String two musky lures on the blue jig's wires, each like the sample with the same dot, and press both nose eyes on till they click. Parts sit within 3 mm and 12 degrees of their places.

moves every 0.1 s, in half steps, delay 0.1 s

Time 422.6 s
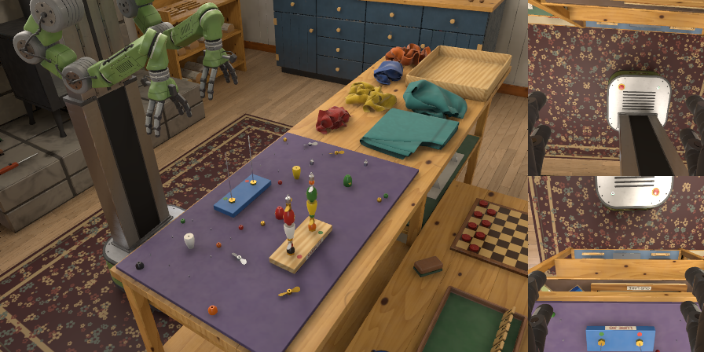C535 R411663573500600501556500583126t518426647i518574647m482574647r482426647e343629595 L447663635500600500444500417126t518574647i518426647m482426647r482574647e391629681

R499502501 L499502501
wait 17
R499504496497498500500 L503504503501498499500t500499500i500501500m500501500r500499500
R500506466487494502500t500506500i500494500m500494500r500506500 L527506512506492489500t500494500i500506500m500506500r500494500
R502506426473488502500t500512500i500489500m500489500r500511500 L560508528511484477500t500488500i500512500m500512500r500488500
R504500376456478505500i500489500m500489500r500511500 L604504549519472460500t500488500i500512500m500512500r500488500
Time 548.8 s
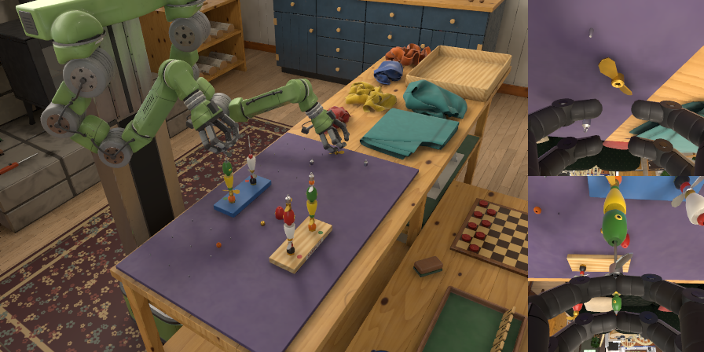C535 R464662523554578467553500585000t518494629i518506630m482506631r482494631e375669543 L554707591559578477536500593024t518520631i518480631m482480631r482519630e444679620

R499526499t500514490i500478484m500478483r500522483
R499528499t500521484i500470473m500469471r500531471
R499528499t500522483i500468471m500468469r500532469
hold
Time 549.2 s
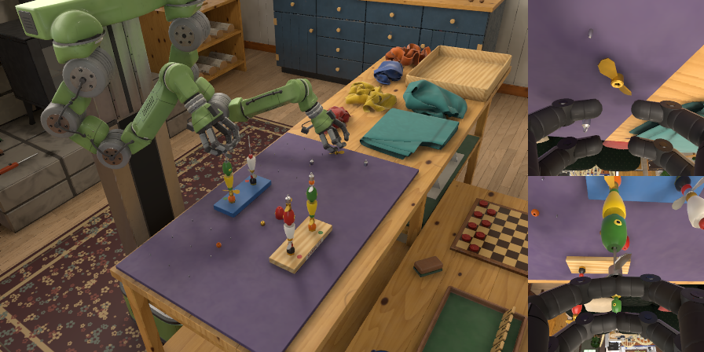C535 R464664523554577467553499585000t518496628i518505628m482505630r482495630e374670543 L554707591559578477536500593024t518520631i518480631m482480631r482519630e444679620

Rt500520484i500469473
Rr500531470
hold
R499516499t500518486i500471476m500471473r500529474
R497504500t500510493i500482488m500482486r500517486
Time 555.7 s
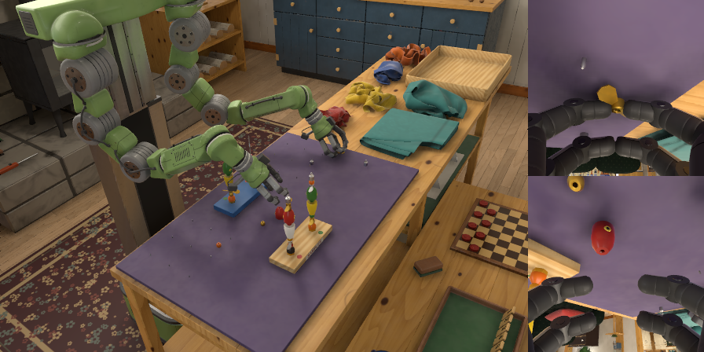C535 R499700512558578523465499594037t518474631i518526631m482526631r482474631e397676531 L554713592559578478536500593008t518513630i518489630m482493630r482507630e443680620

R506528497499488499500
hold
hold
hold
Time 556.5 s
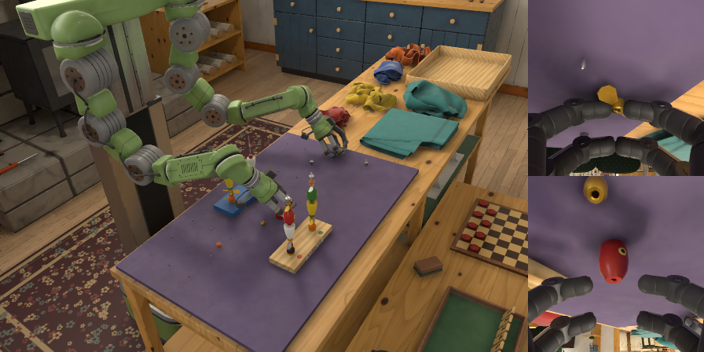C535 R501706511557578525460500592037t518474631i518526631m482526631r482474631e398677530 L554713592559578478536500593008t518513630i518489630m482493630r482507630e443680620

R499532499t500507500i500495500m500495500r500505500
R500526500i500495500m500495500r500505500
R499516501i500495500m500495500r500505500
Ri500495500m500495500r500505500
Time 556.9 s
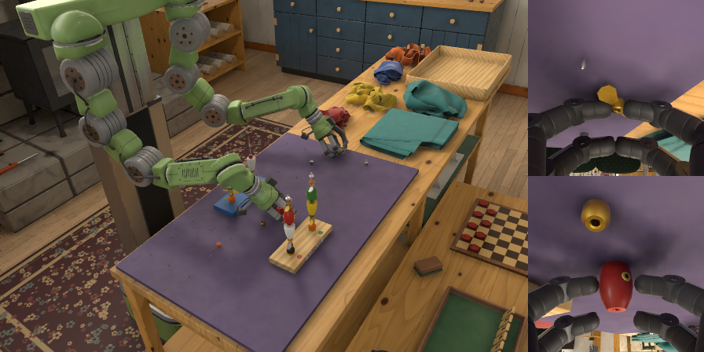C535 R501712511557578525460500592026t518480631i518522631m482522631r482478631e397679530 L554713592559578478536500593008t518513630i518489630m482493630r482507630e443680620

Rt500501500i500495500m500495500r500505500
Rt500498499i500498499m500498499r500502499
Rr500500499
Rt500502499i500497499m500498499r500502499
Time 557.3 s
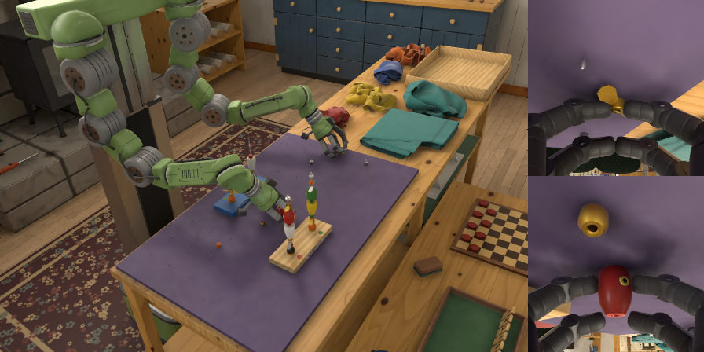C535 R501712511557578525460500592025t518478631i518519631m482517630r482482630e397679530 L554713592559578478536500593008t518513630i518489630m482493630r482507630e443680620

Rt500503499i500497499
hold
hold
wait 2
R499486499
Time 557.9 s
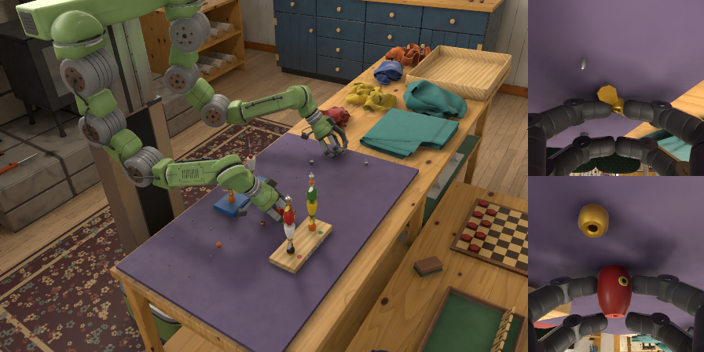C535 R501712511557578525460500592023t518480631i518519631m482516630r482484630e397679530 L554713592559578478536500593008t518513630i518489630m482493630r482507630e443680620

R500468500
R501454501500506500500
R502448504500514500500
R504428504500526500500
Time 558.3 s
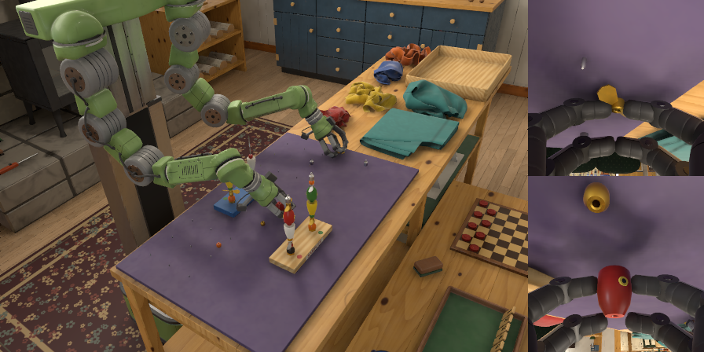C535 R501705511558578523463500593023t518480631i518519631m482516630r482484630e398677531 L554713592559578478536500593008t518513630i518489630m482493630r482507630e443680620

R506406508500536500500
R502392518500544500500
R493390529500548500500
R478398542500552500500
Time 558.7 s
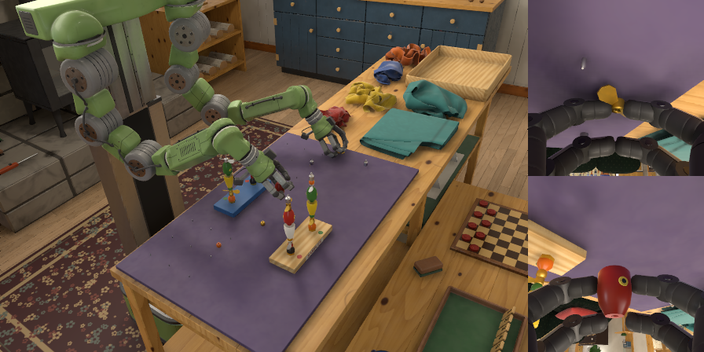C535 R501682514563578504494500600023t518480631i518519631m482516630r482484630e399672534 L554713592559578478536500593008t518513630i518489630m482493630r482507630e443680620

R467406554500552500500e504474534
R458416564500552500500e506476535
R453426569500550500500
R451446569500546500500
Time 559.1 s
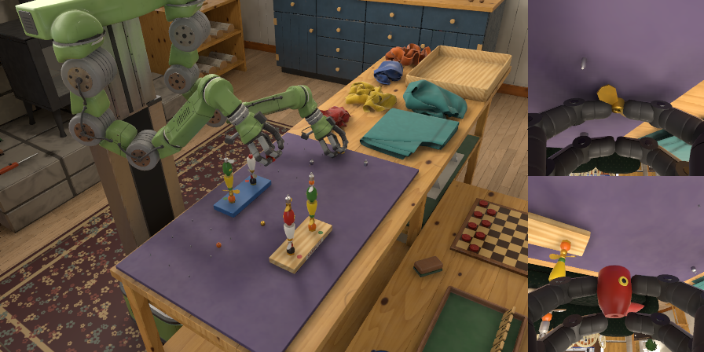C535 R495665525561577483527500596023t518480631i518519631m482516630r482484630e398667542 L554713592559578478536500593008t518513630i518489630m482493630r482507630e443680620

R451464569501542501500
R452480570501540501500
R453492569500538503500
R463504553499530501500
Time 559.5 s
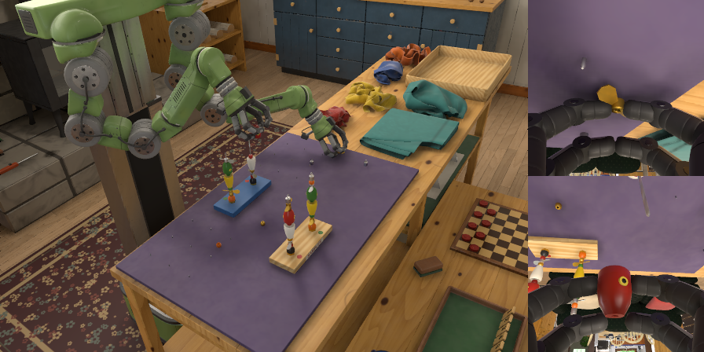C535 R484657539553577466554499584023t518480631i518519631m482516630r482484630e396662549 L554713592559578478536500593008t518513630i518489630m482493630r482507630e443680620

R476510532500520500500
R488520516
R493524507
R496518504
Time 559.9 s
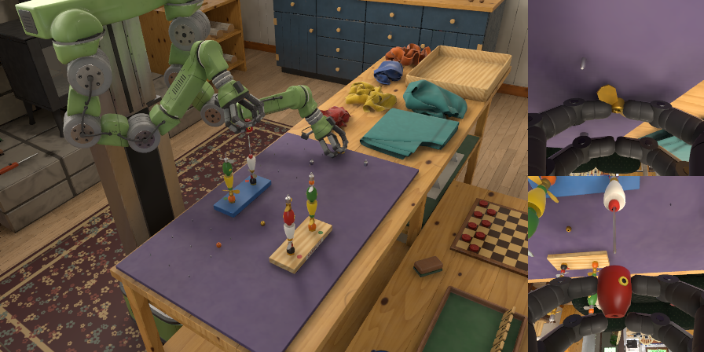C535 R480660545548578460564500576023t518480631i518519631m482516630r482484630e394662551 L554713592559578478536500593008t518512630i518489630m482493630r482507630e443680620

hold
R497504500
hold
R499504499
R499508499
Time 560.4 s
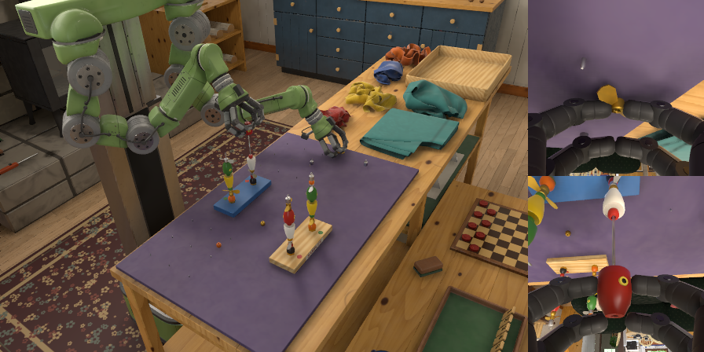C535 R480661545548578460564500577023t518480631i518519631m482516630r482484630e393663551 L554713592559578478536500593008t518512630i518489630m482493630r482507630e443680620

R499514499
R499520499
R499524499
R497528500
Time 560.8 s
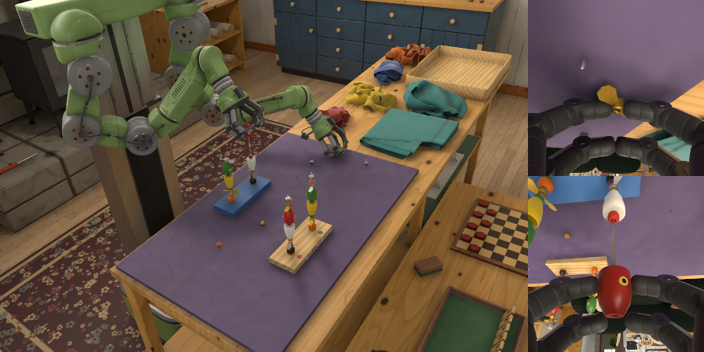C535 R480663545548578460564500577023t518480631i518519631m482516630r482484630e392664550 L554713592559578478536500593008t518512630i518489630m482493630r482507630e443680620

R497536500
R497552500
R499564499500502500500t500501500
R499558499i500499500
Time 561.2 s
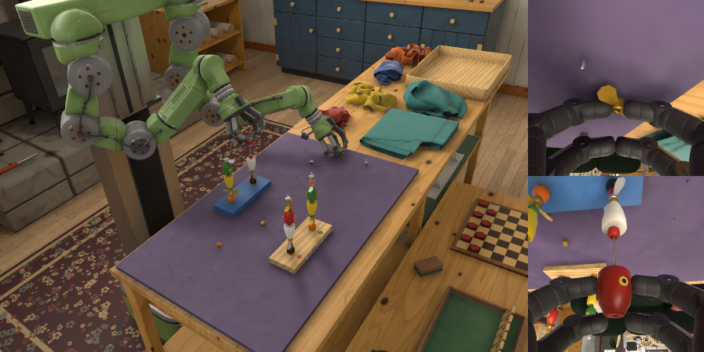C535 R480674545548578459565500576023t518480631i518519631m482516630r482484630e389669549 L554713592559578478536500593008t518512630i518489630m482493630r482507630e443680620

R497544500500500500500t500499500i500501500m500501500r500499500
R497522500t500498500i500502500m500502500r500498500
Rt500498500i500502500m500503500r500497500
Rt500497500i500503500m500503500r500497500
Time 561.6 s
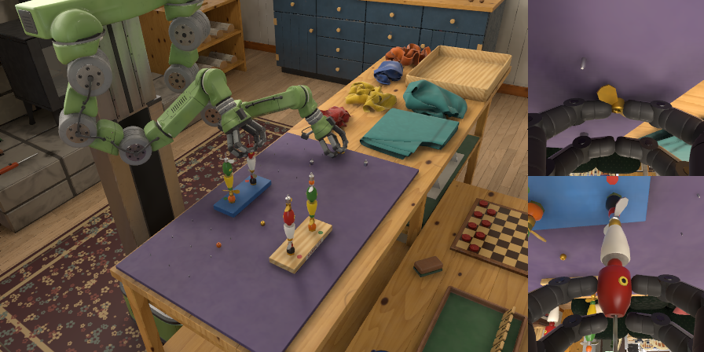C535 R480680545548578459565500576026t518478631i518520631m482517630r482483630e386671548 L554713592559578478536500593008t518512630i518489630m482493630r482507630e443680620

Rt500495500i500506500m500508501r500492501
Rm500508501r500492501
Rt500498500
Rm500504500
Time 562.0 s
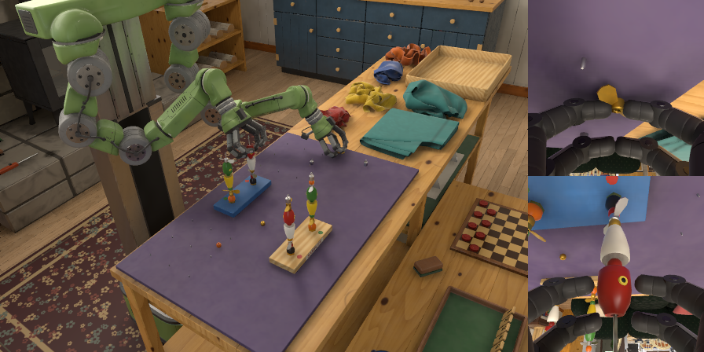C535 R480679545548578459565500576036t518473631i518525631m482524631r482476630e387671548 L554713592559578478536500593008t518512630i518489630m482493630r482507630e443680620

Rr500498500
R496500502
R489486509
R479470516
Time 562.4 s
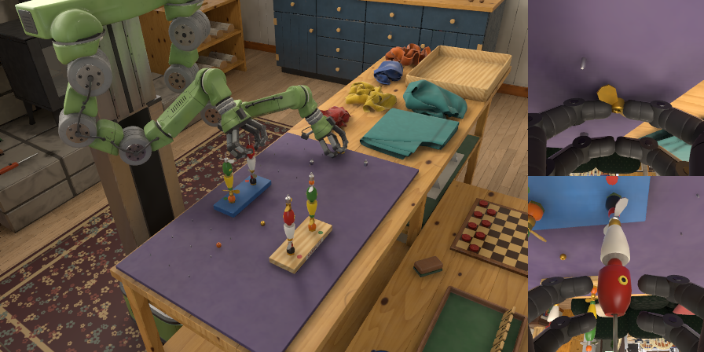C535 R478677546548578459565500576037t518474631i518526631m482526630r482474631e386670548 L554713592559578478536500593008t518512630i518489630m482493630r482507630e443680620

R472456518
R471444514t500504500i500496500m500497500r500503500
R477432495500496500500t500506500i500495500m500495500r500505500
R489428474500492500500i500495500
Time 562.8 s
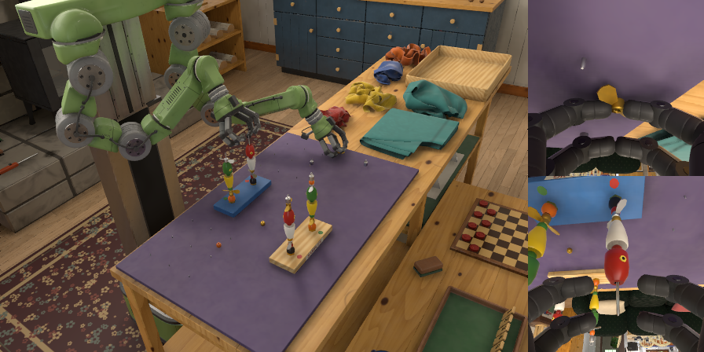C535 R474664547549578460563500578029t518478631i518523631m482523630r482477631e386666549 L554713592559578478536500593008t518512630i518489630m482493630r482507630e443680620

R501440449500492500500i500496500m500495500r500505500e522478493
R510462433500488500500e522490488
R519498420500480500500t500498499i500497499m500498499r500502499
R524530411500470500500t500499499i500497499m500498499r500502499
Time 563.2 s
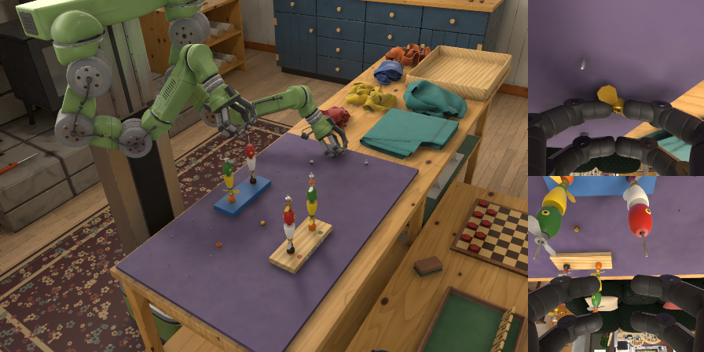C535 R477659533553578467553500585025t518479630i518520631m482520630r482480630e389665546 L554713592559578478536500593008t518512630i518489630m482493630r482507630e443681620

R528554401500466500500i500499500m500499500r500501500
R529568397500464500500t500501500i500498500m500498500r500502500
R528580401499462499500t500502501i500501501m500500501r500500501
R527592411499462499500
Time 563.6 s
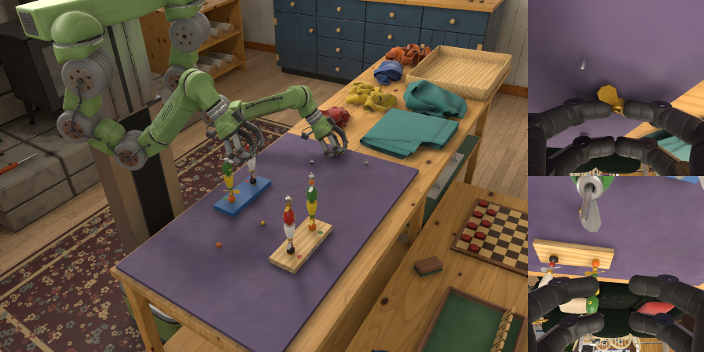C535 R483671515559578480532500595023t518479630i518518630m482518630r482482630e388672540 L554713592559578478536500593008t518512630i518489630m482493630r482507630e443681620

R522606425499472499500i500501500
R519616441499486499500
R512620460
R507616477
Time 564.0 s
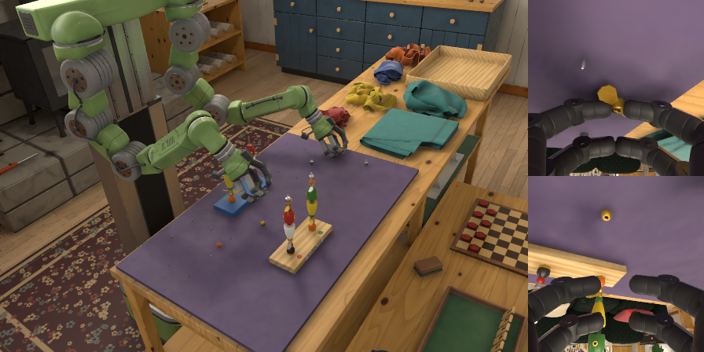C535 R487693501561578488519500598023t518480631i518519631m482519631r482481631e385679537 L554713592559578478536500593008t518512630i518489630m482493630r482507630e443681620

R502592491
R500562500
R499532501
hold
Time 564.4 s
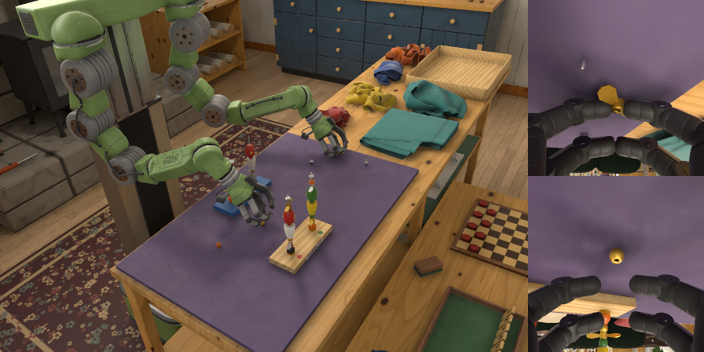C535 R488707500562578488519500598023t518480631i518519631m482519631r482481631e382682539 L554713592559578478536500593008t518513630i518489630m482493630r482507630e443681620

hold
hold
R500514500
R500526500t500503500i500497500m500497500r500503500
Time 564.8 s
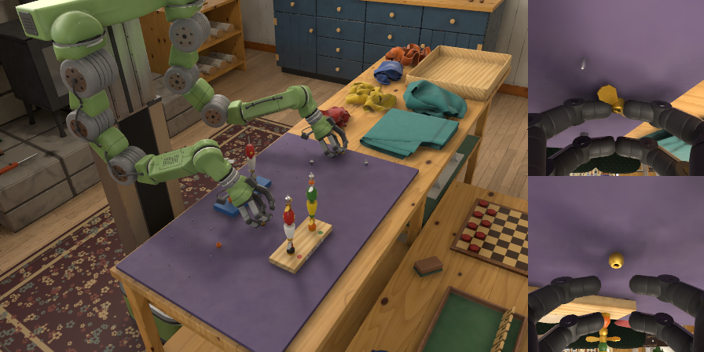C535 R488709500562578487520500598023t518480631i518519631m482519631r482481631e382682539 L554713592559578478536500593008t518513630i518489630m482493630r482507630e443681620

R499532501t500505500i500495500m500495500r500505500
R499530501t500505500r500505500
R499520501t500504500i500495500m500495500r500505500
Rt500503500i500495500m500495500r500505500
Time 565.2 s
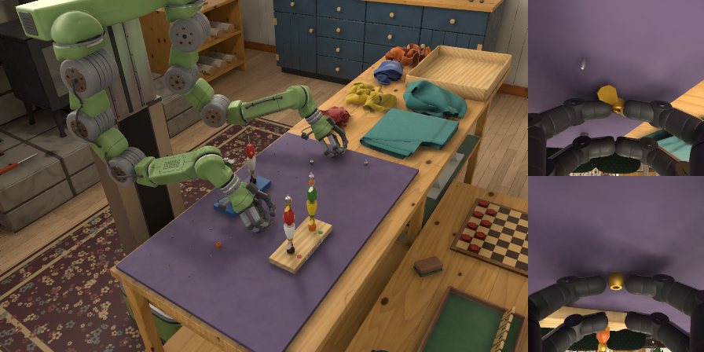C535 R488713500562578487520500598013t518485631i518515630m482514631r482486631e381683539 L554713592559578478536500593008t518513630i518489630m482493630r482507630e443681620

Rt500503500i500495500m500495500r500505500
Rt500498500i500500499m500495500r500505500
Ri500501500m500495500r500505500
Rm500495500r500505500
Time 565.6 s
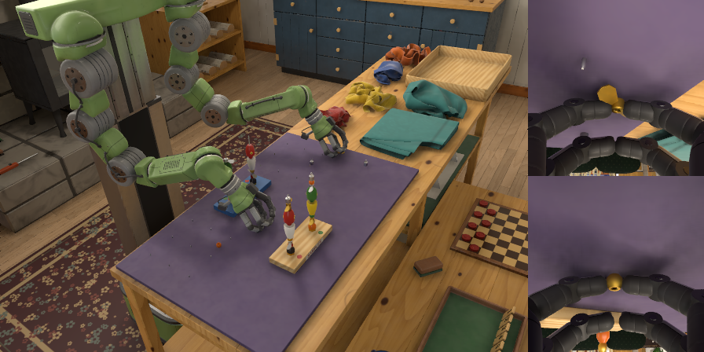C535 R488713500562578487519500598012t518485630i518513630m482509631r482492631e381683539 L554713592559578478536500593008t518512630i518489630m482493630r482507630e443681620

Rt500501500i500499500m500499499r500501499
Rt500502500i500498500m500499499r500501499
Rt500503500i500497500
Ri500497499
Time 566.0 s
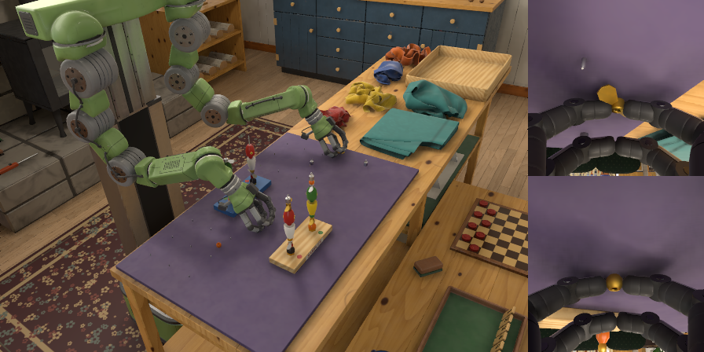C535 R488713500562578487520500598011t518486630i518513630m482507630r482493630e381683539 L554713592559578478536500593008t518513630i518489630m482493630r482507630e443681620

R499502501r500502499
R499486501
R497466500
R494438500
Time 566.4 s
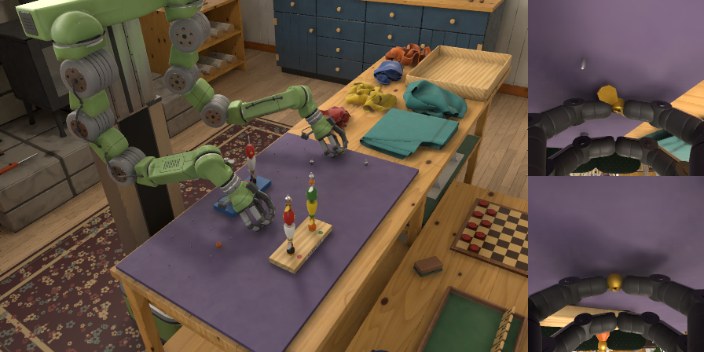C535 R488709500562578487520500598010t518486631i518512630m482507630r482493630e381683539 L554713592559578478536500593008t518513630i518489630m482493630r482507630e443681620

R490416502
R486396506
R484384515500504500500e527472492
R482388535500514500500e525474496
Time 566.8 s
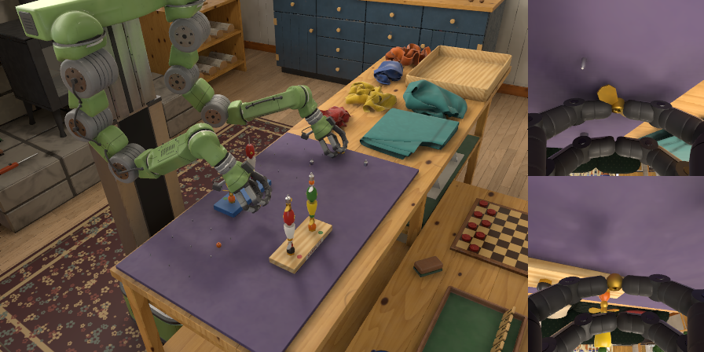C535 R485689502562578487521500598010t518486631i518512630m482507630r482493630e385678538 L554713592559578478536500593008t518513630i518489630m482493630r482507630e443681620

R483400557500524500500
R482416581501534501500
R483426598501540501500
R483434604500542500500
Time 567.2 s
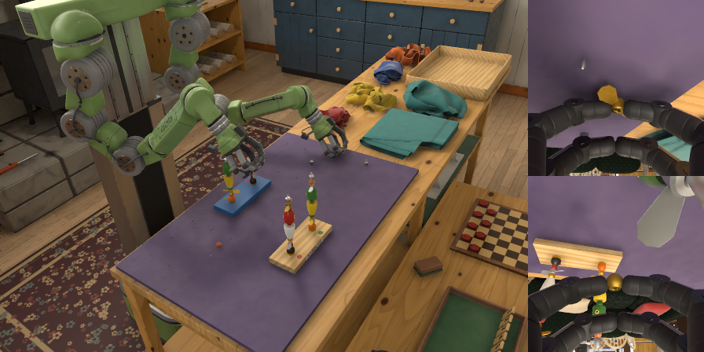C535 R482670517557578474542500591010t518486631i518512630m482507630r482493630e388673541 L554713592559578478536500593008t518513630i518489630m482493630r482507630e443680620

R485440603500540500500
R487450591500534500500
R492462577500526500500
R497482568500514500500
